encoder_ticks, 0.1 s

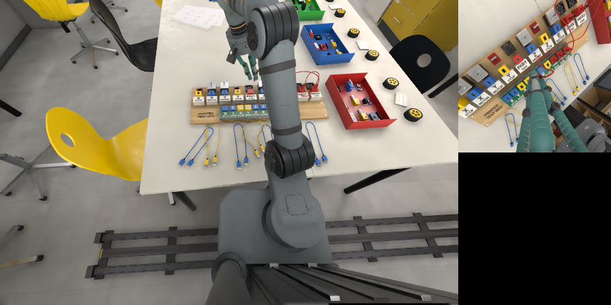R joints -3 -18 36 68 -48 98 -17, 630 68 175, 4 -32 -95, 20 -92 32, 15. Torso joints 635. Base. Head 0 63. Camera 3 169 699, 45 0 -89, 0 -100 0
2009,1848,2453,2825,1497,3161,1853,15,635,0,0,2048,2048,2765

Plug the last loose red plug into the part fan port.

1959,1871,2570,2749,1410,3163,1954,0,635,0,0,2048,2047,2765
